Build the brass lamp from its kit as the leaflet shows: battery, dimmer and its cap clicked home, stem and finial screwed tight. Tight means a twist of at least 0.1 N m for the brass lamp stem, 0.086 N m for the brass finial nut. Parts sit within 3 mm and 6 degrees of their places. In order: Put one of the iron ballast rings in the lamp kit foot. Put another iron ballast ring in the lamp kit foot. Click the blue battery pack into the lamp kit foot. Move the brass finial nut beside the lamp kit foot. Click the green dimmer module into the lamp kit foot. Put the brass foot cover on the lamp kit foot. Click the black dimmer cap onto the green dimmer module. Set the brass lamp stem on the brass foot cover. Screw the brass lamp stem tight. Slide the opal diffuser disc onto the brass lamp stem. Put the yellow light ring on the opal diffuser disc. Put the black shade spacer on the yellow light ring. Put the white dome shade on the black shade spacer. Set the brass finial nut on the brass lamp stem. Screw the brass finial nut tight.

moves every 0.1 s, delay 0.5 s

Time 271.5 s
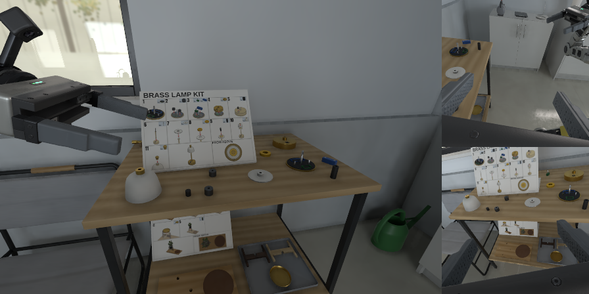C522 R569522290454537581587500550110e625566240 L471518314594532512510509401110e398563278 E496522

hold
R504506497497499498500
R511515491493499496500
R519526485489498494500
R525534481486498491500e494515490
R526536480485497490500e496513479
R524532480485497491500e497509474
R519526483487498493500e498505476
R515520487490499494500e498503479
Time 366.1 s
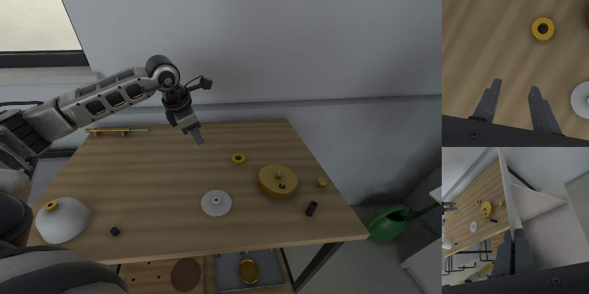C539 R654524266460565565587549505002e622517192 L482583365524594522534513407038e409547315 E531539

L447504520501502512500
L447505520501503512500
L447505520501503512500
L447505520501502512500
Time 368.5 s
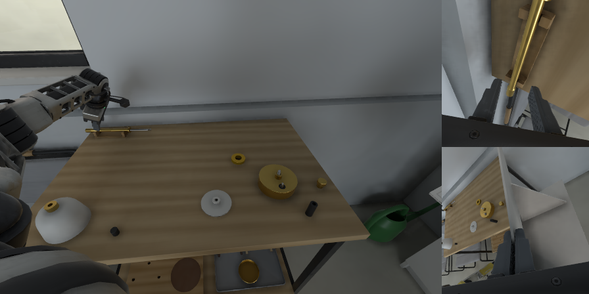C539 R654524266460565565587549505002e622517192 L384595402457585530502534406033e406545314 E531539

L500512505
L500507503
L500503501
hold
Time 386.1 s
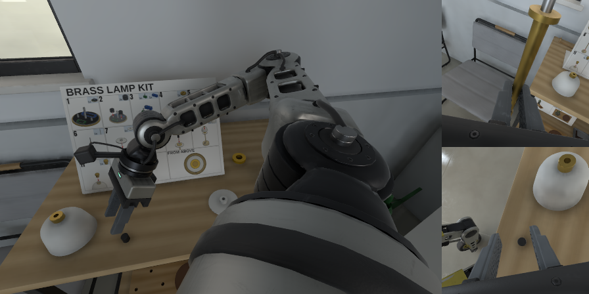C538 R445593302456581461437503578039e533531353 L390557229455542579587500550011e435558121 E435538

hold
R499506500499501500500
R497513500
R498515499499500501500
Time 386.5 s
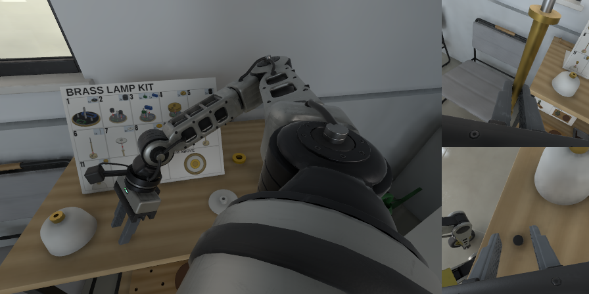C538 R445602301456582463435499576039e530534353 L390557229455542579587500550011e435558121 E435538

R499511499499500501468
R500506500500500500500
hold
hold
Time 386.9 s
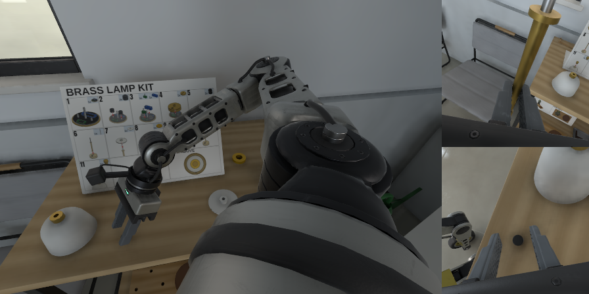C538 R445604302456581462436500576039e530534353 L389557229455542579587500550011e435558121 E435538

hold
hold
R500500501
R500492501500502500500
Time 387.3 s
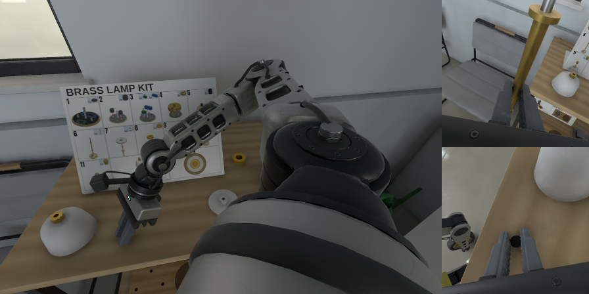C538 R444607301455581462435500576015e528536354 L389557229455542579587500550011e435558121 E435538

R498481500500505500500
R492469497500512500500
R486461494500518500500e493489501
R482458493500522500500e483484500
R480458492500523500500e476483501
R480460492500522500500
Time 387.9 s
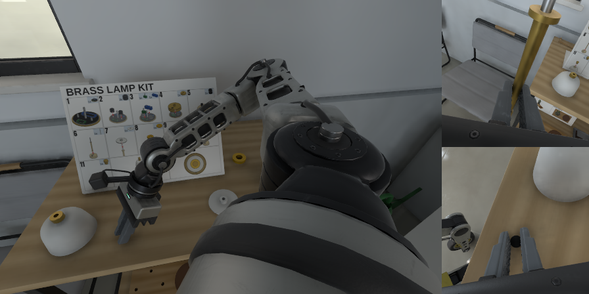C538 R444603301454581463438500578015e529535353 L390557229455542579587500550011e435558121 E435538

R481462492500521500500
R483468493500518500500
R486474494499515500500
R492485496499509500500
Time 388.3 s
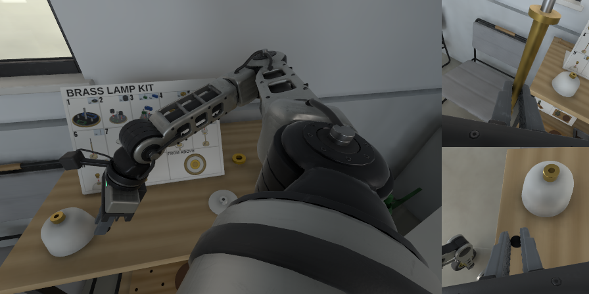C538 R438589299446581476459500591015e526531354 L389557229455542579587500550011e436558121 E435538

hold
R500500500
hold
hold
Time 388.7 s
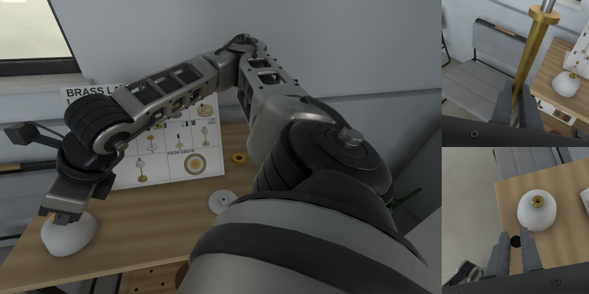C538 R430573296442581493489500599015e511523352 L390557229455542579587500550011e436558121 E435538

B500500507
B500500519
L500500499 B500500533
R499500499 B500500546
L500500499 B500500557
